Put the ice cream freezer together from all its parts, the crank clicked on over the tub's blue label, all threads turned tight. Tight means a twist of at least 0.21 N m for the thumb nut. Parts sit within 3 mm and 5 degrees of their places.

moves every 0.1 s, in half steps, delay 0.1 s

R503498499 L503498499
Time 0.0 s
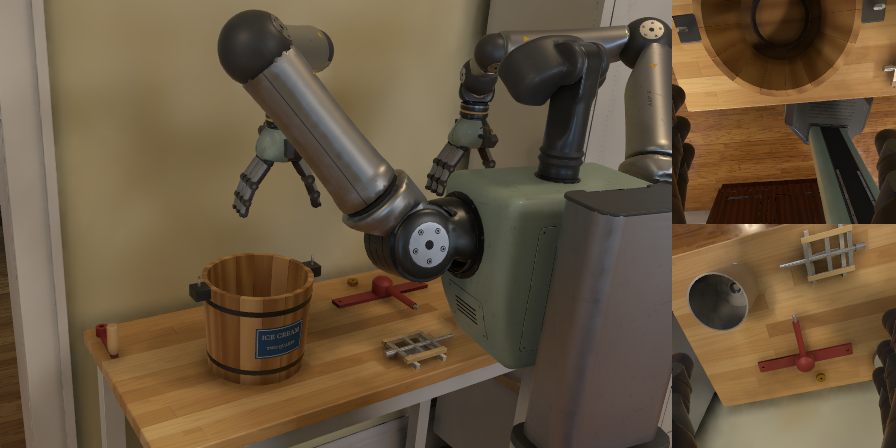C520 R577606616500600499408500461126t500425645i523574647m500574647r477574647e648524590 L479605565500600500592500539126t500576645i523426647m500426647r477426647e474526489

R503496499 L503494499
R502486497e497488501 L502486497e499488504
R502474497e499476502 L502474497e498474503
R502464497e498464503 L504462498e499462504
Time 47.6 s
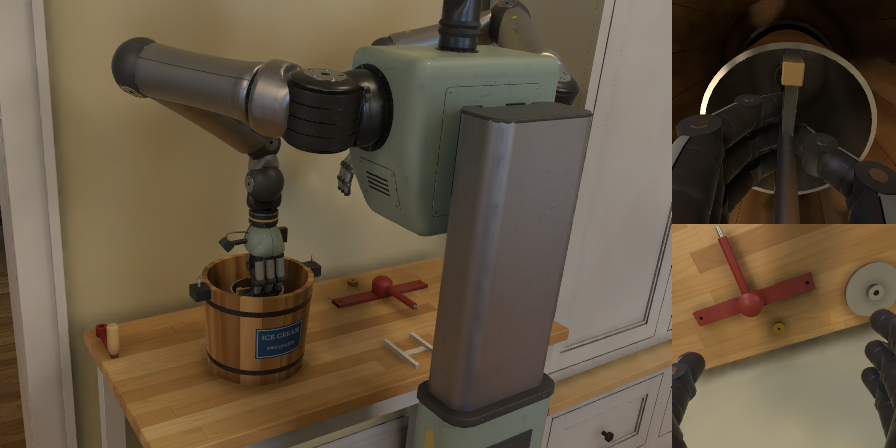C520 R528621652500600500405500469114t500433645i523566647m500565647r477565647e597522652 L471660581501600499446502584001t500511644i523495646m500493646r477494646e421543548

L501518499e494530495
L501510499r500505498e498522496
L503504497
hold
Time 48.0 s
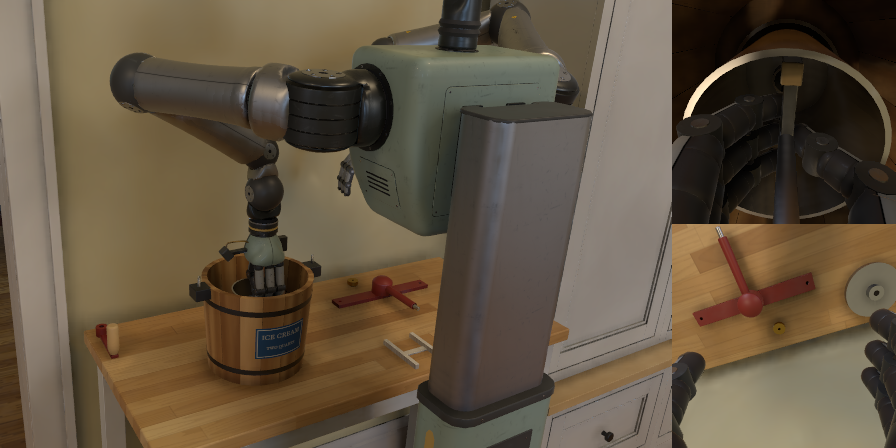C520 R528621652500600500405500469114t500433645i523566647m500565647r477565647e597522652 L471664581501600499446501584001t500511643i523495646m500493646r477495646e421549547

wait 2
Lt500494497i500503498m500505498r500502499
Lt500501500i500501500m500501500r500499500
Li500499500m500499500
L501496499
Lt500500499i500499500m500499500r500498500
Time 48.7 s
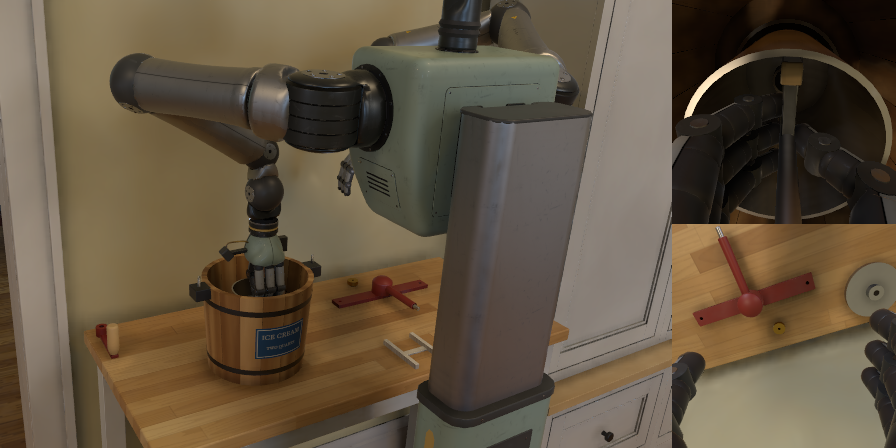C520 R528621652500600500405500469114t500433645i523566647m500565647r477565647e597522652 L471663581501600499446501584003t500513644i523494646m500492646r477495646e421550547

L501494499t500501500i500499500m500499500r500497500
L503474497t500505500i500495499m500494500r500493500
L503448497t500511501i500488500m500488500r500484501
R503498497 L500426500t500512500i500485499m500490500r500484500
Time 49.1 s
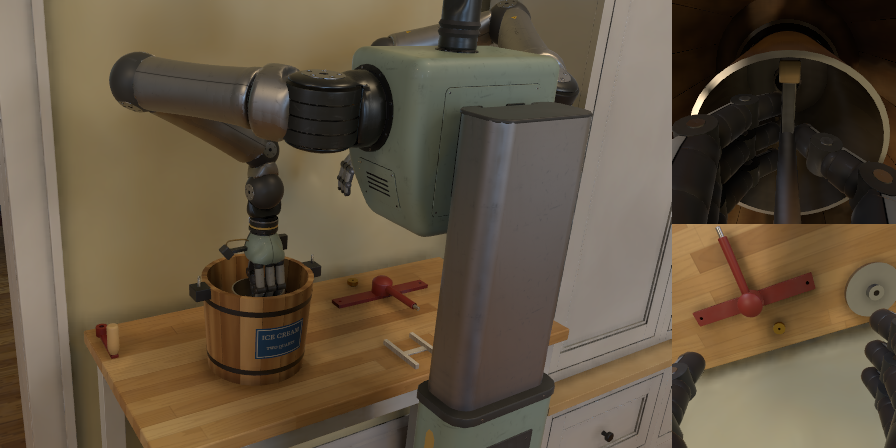C520 R528621652500600500405500469114t500433645i523566647m500565647r477565647e597522652 L471661581502600499446502584007t500515644i523491646m500490646r477492646e420548546

L499416499t500507500i500491500r500490500
L500410497t500501500r500497500e498440482
L500418497t500498501i500500501r500501501e501442484
L501448499
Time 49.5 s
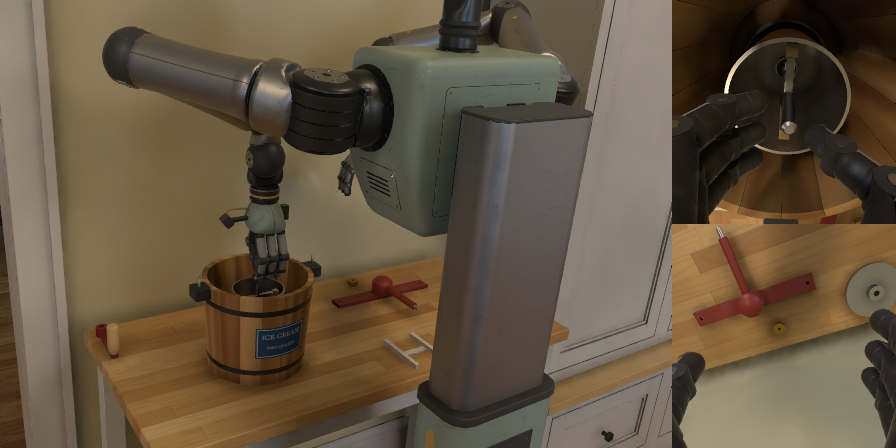C520 R529621652500600500405500469114t500433645i523566647m500565647r477565647e597522652 L471644581501600500446501584026t500524644i523479646m500480646r477479646e419537542

L501482499
L500498500500498500500t500499500
L500500500
hold
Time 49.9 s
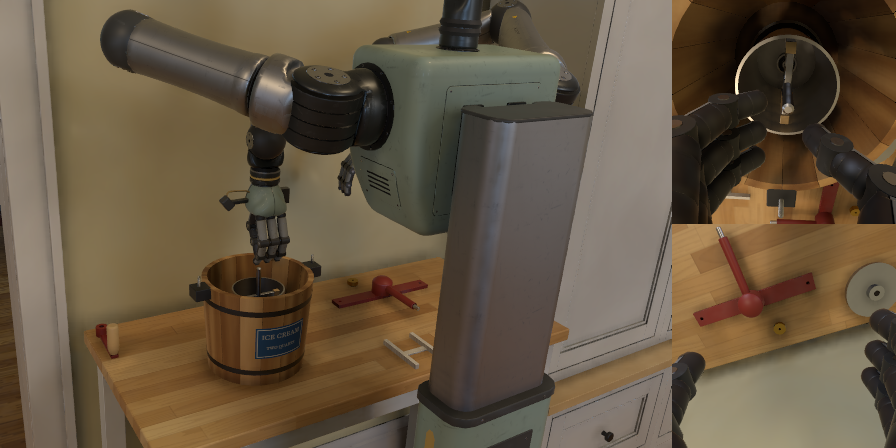C520 R529621652500600500405500469114t500433645i523566647m500565647r477565647e597522652 L471637581501600500445501584025t500522645i523480647m500480646r477480647e419532541

R498502496t500497500i500502500m500502500r500502500 L498498496t500501500i500498500m500498500r500498500
R484518494t500494500i500505500m500506500r500506500 L477492492t500505500i500495500m500495500r500495500
R467538491t500494501i500506500m500507500r500507500 L450486489t500508500i500492500m500491500r500491500
R447558486501500501500t500494500i500506500m500506500r500506500 L420482483t500509500i500491500m500491500r500491500
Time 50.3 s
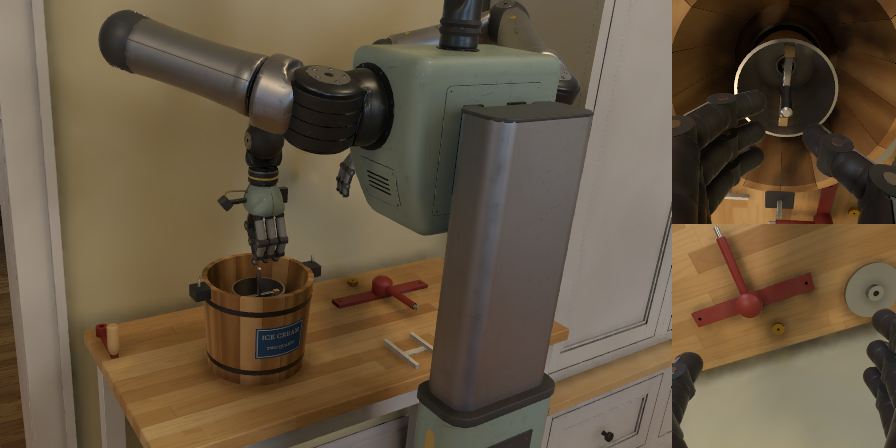C520 R527623651500600500405500469120t500430645i523568647m500568647r477568647e595523653 L469637580501600500445501584027t500523645i523478647m500478646r477478647e418532538

R433574481 L399478477
R426580480m500501500r500501500 L393476474e481490409
R427582482501500501500 L394474476499500501500
R430582481503500503500e413554485 L394472476
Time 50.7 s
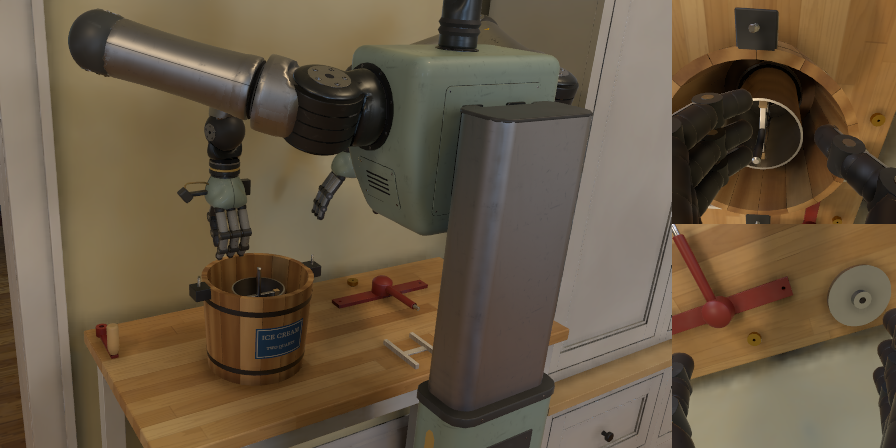C520 R514638648500600500405500469126t500425645i523574647m500574647r477574647e579532653 L449632577502600500445501584044t500532645i523469647m500470647r477470647e413531520

R431580483e414554478 L396472477
R433580484503500503500e418558473 L396474477
R433580484 L397474478
R430580484503500503500 L397474478500500503500
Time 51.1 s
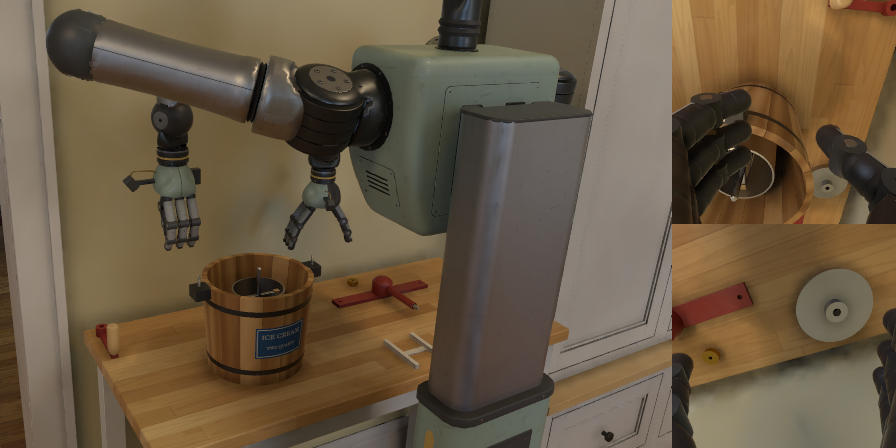C520 R498656645500600502405500469126t500424645i523574647m500574647r477574647e561544649 L425627572501600500445501584045t500532645i523469647m500469647r477469647e412530504

R433582484 L399474480
R444566487503500503500 L416478482
R461546489 L440482488
R483522495 L471488493
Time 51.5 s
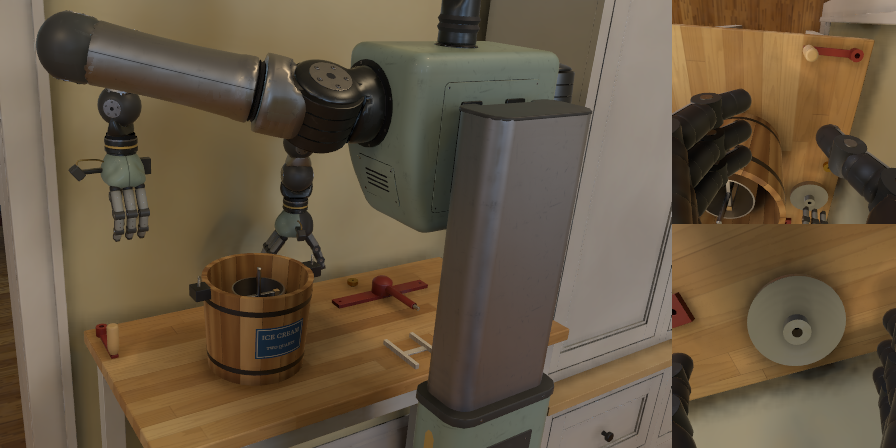C520 R483673642499600503405500469126t500424645i523574647m500574647r477574647e545558639 L403622567501600501445500584045t500532645i523469647m500469647r477469647e412530498

R499506499
hold
hold
hold
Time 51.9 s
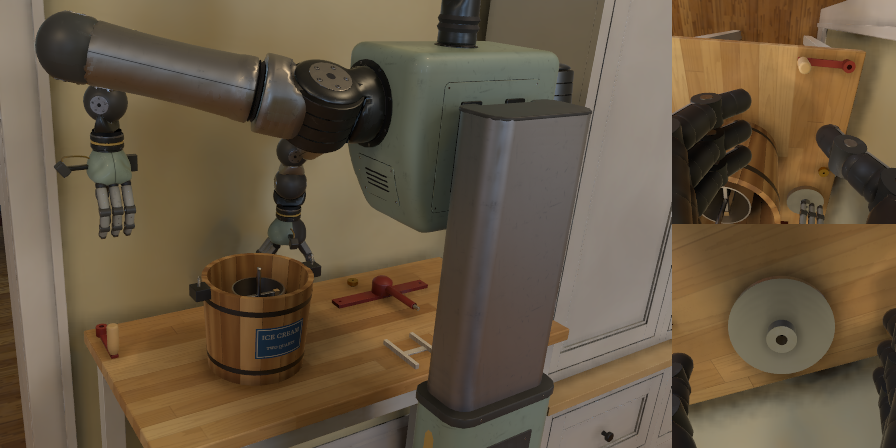C520 R480676641499600504405500469126t500424645i523574647m500574647r477574647e543561636 L399621567500600500445500584045t500532645i523469647m500469647r477469647e412530497

hold
R501498501 L503498500
R503498503 L504498501
L504498501
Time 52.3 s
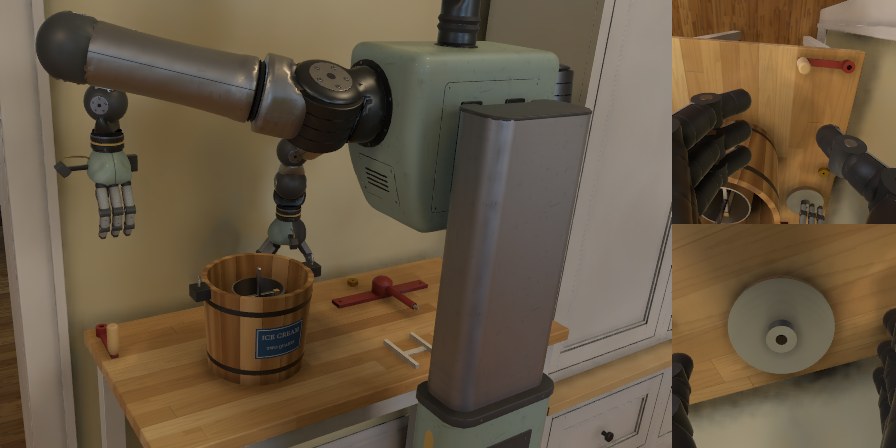C520 R480676642499600504405500469126t500424645i523574647m500574647r477574647e543561636 L398621567500600500445500584045t500532645i523469647m500469647r477469647e412530498

R506498500
hold
hold
R502510504
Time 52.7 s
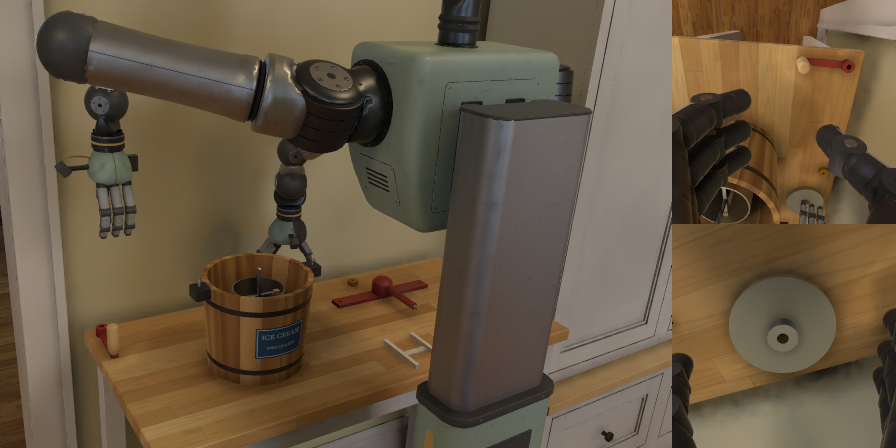C520 R481676642499600504405500469126t500424645i523574647m500574647r477574647e543561636 L399621567500600500445500584045t500532645i523469647m500469647r477469647e412530498

R500526511
R501540514
R496544516
R499548513
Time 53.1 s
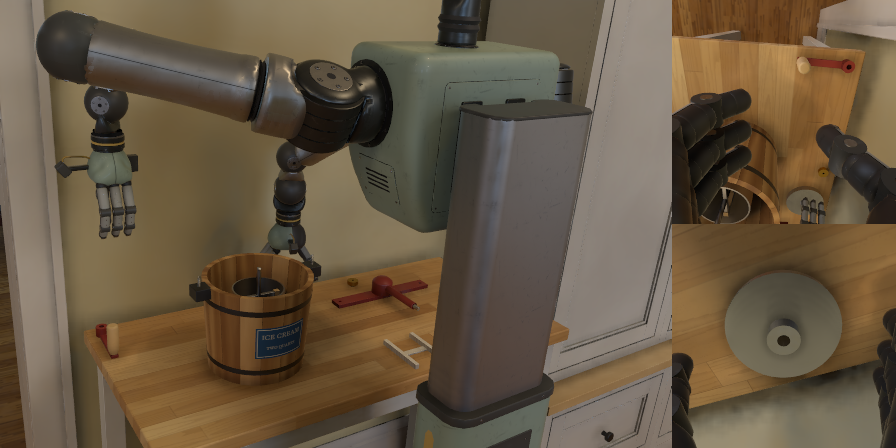C520 R480682644499600503405500469126t500424645i523574647m500574647r477574647e541565634 L399621567500600500445500584045t500532645i523469647m500469647r477469647e412530498

R500546508
R502540507
R503534503
R503524500
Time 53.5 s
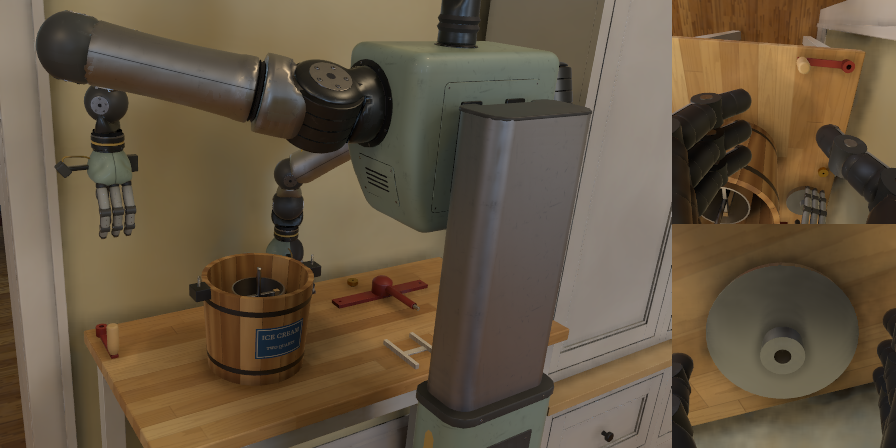C520 R479692646499600503405500468126t500424645i523574647m500574647r477574647e538574628 L398621567500600500445500584045t500532645i523469647m500469647r477469647e412530498

R503516497
hold
hold
hold
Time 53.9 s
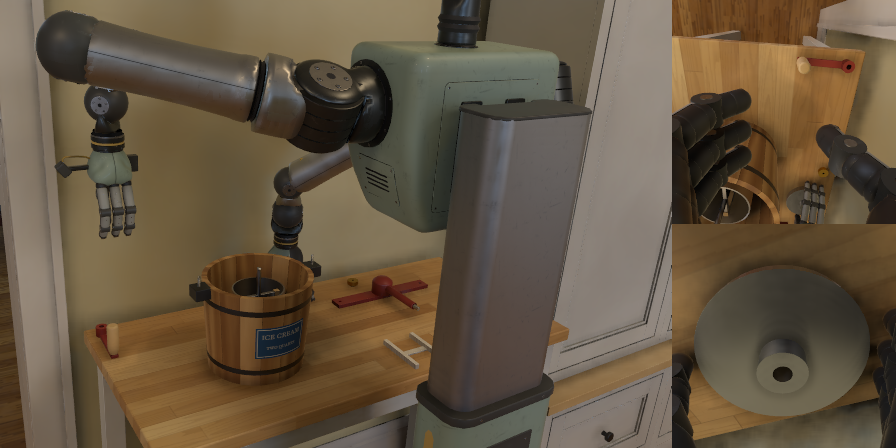C520 R479696646499600504405500468126t500424645i523574647m500574647r477574647e537578625 L399621567500600500445500584045t500532645i523469647m500469647r477469647e412530498

hold
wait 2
R507498498
hold
hold
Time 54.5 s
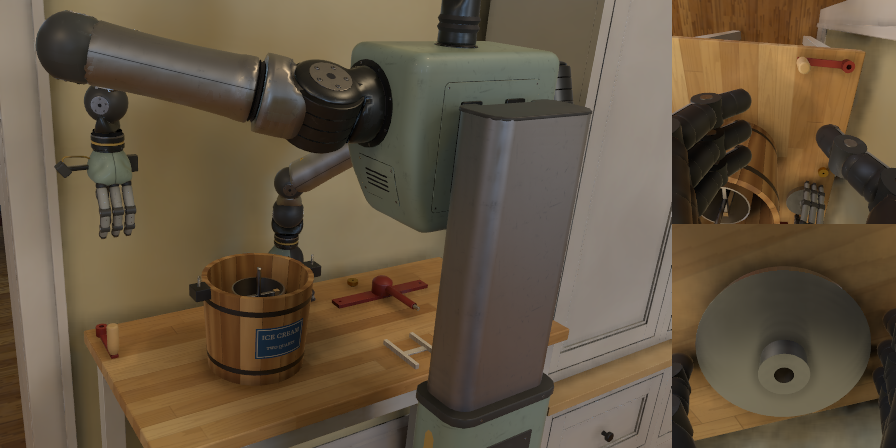C520 R480696646499600504405500468126t500424645i523574647m500574647r477574647e537577626 L398621567500600500445500584045t500532645i523469647m500469647r477469647e412530498

hold
Rt500504500i500496500m500497500r500497500
Rt500505500i500495500m500495500r500495500
Rt500505500i500495500
Rt500504500i500496500m500496500r500496500
Rt500504500i500496500m500496500r500496500
Ri500496500
Rt500503500i500496500m500497500r500497500
Rt500503500i500496500m500497500r500497500
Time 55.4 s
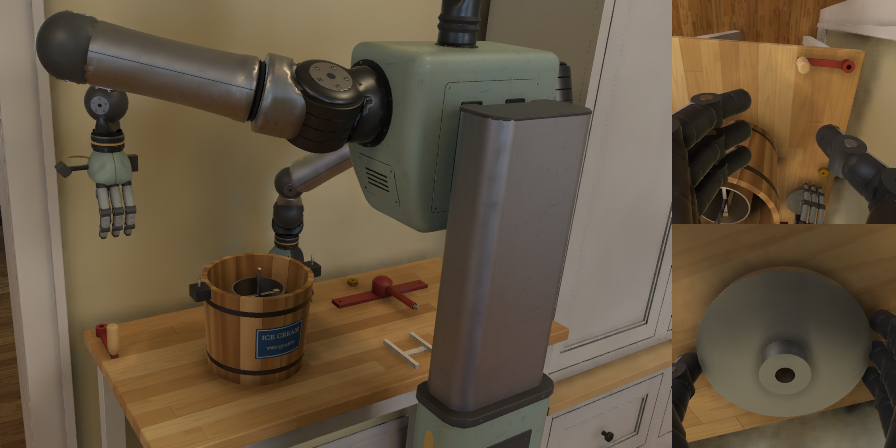C520 R480696646499600504405500468115t500433645i523564647m500565647r477565647e538577626 L399621567500600500445500584045t500532645i523469647m500469647r477469647e412530498

Ri500496500m500501500
Rt500498500i500496500r500497500
Ri500501500
Rr500497500
Rm500501500
Rr500497500
Rt500503500r500502499
Rt500509502i500497501m500496501r500499500
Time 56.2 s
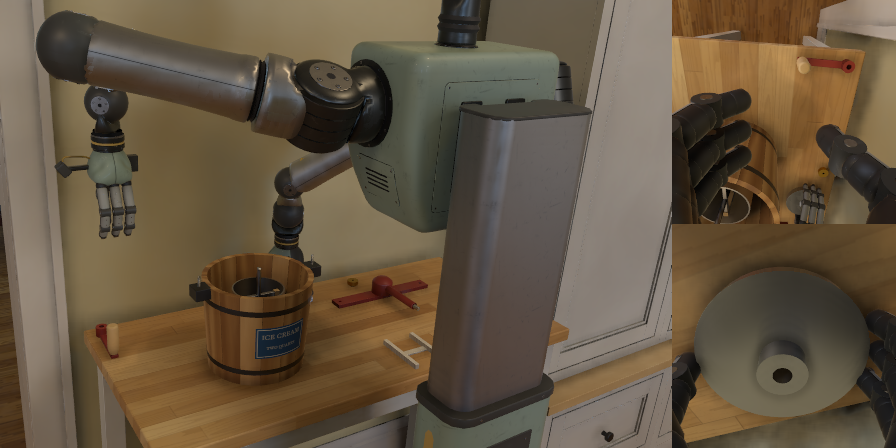C520 R480696646499600504405500468118t500432645i523563647m500568647r477559647e538577626 L399621567500600500445500584045t500532645i523469647m500469647r477469647e412530498

Rt500516502i500493501m500493502r500495501
Rt500519502i500491501m500491502r500491501
R501488499i500491501
R501474499i500490501m500491501r500489501
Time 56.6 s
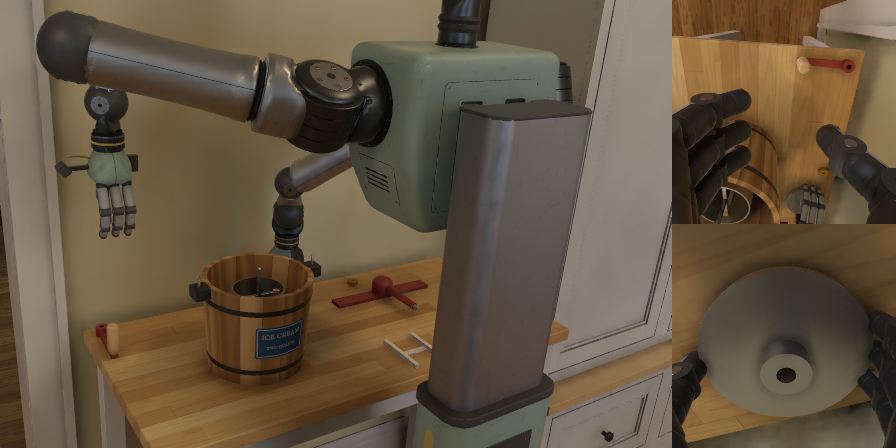C520 R480696646499600504405500468111t500437646i523562647m500565648r477560647e538577626 L399621567500600500445500584045t500532645i523469647m500469647r477469647e412530498

R503452500
R504432498
R506410497t500517502r500491502
R504392496
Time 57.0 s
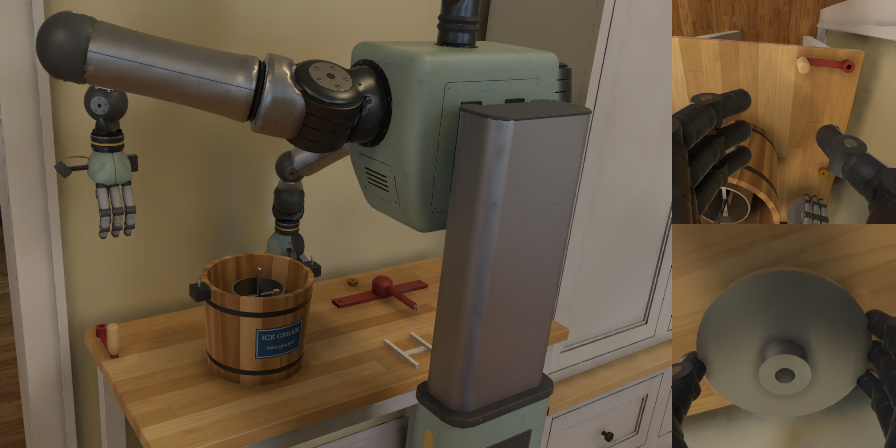C520 R480685646498600504405500469111t500436646i523561647m500564647r477559647e540570632 L398621567500600500445500584045t500532645i523469647m500469647r477469647e412530498

R501378490
R501378479
R500384465
R497390451
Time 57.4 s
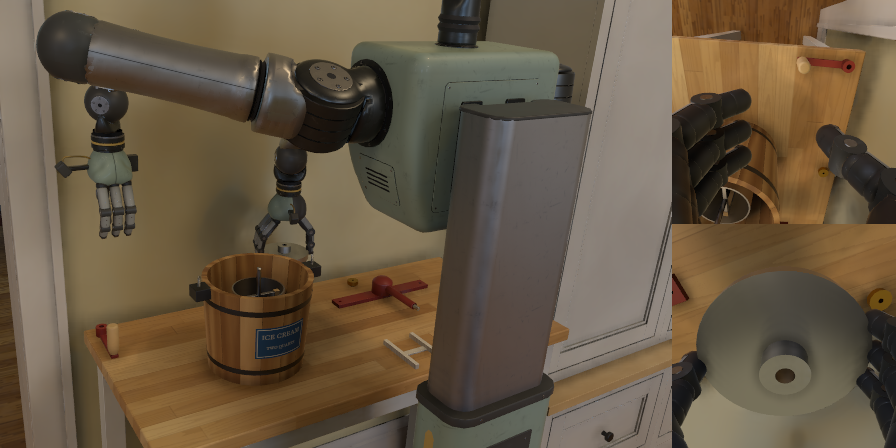C520 R479659643498600504405499469111t500436646i523561647m500564647r477560647e546554640 L399621567500600500445500584045t500532645i523469647m500469647r477469647e412530498

R493402431
R490414411e474438478
R488436396e461444466
R486456389e453452456
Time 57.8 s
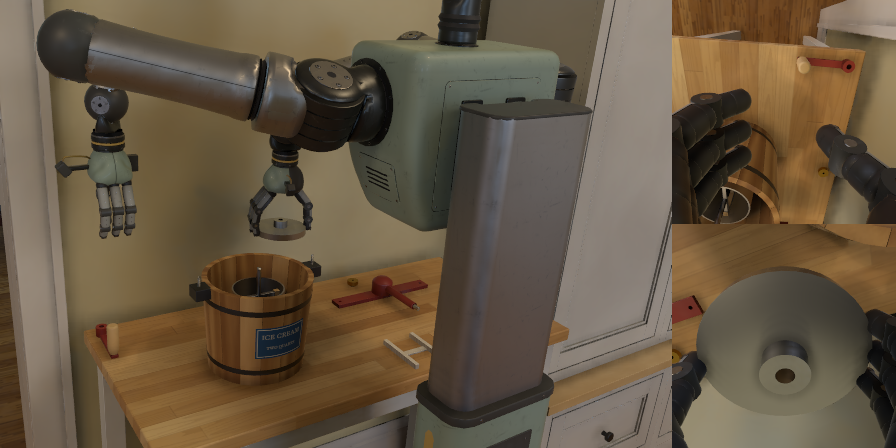C520 R477639627498600504405499469111t500436646i523561647m500564647r477559647e545541640 L399621567500600500445500584045t500532645i523469647m500469647r477469647e412530498

R487472382e452466452
R487482382e450486451
R487490382e449506450
R486494377e444510440
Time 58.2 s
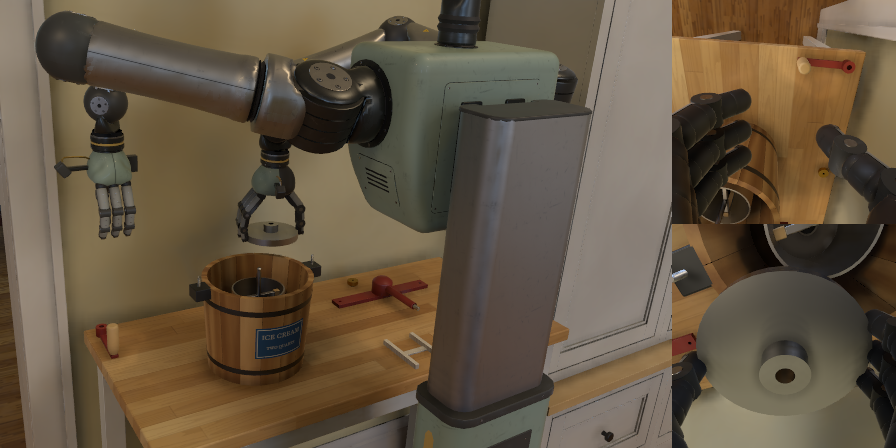C520 R473634602498600504405500469111t500436646i523561647m500564647r477559647e536533630 L398621567500600500445500584045t500532645i523469647m500469647r477469647e412530498

R487506393e450514442
R491520421
R497522456
R501512484
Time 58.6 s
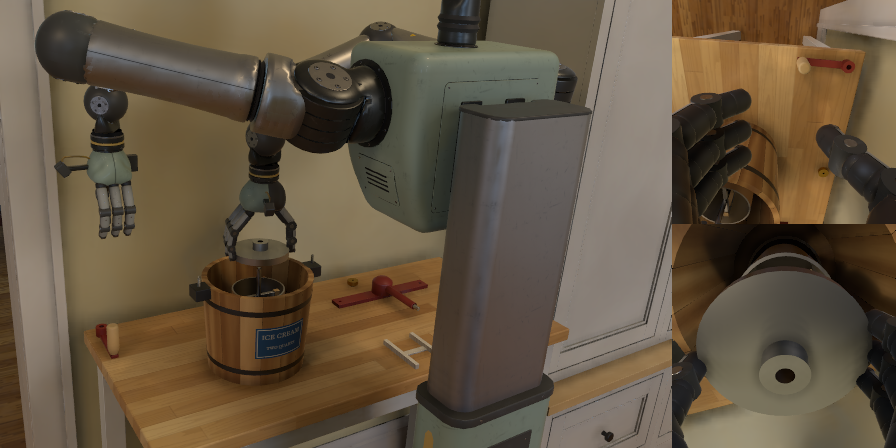C520 R470637581499600504405500469111t500436646i523561647m500564647r477560647e526536619 L398621567500600500445500584045t500532645i523469647m500469647r477469647e412530498

hold
hold
hold
R504506501501500501500
